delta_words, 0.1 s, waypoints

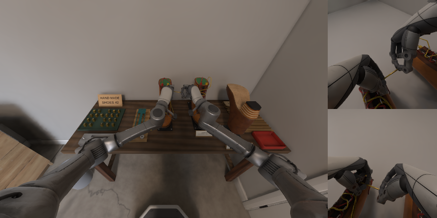R 115 389 586, -48 51 72, -1 -82 57, 0, tips 19 45 123, 20 57 123, 7 48 68, -11 46 60. L 54 392 605, 26 42 87, -16 91 -39, 0, tips 18 -43 124, 19 -59 125, 7 -47 78, -11 -44 69. Base. Head 0 42. Camera 611, 0 67 74, 100 0 0

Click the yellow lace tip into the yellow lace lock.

R right 0 tipaway 0t503504498i501495498m500500501r500500500 L left 1 up 1 away 1t501490497i502510496m500500498r500501499 B500500500 E496499
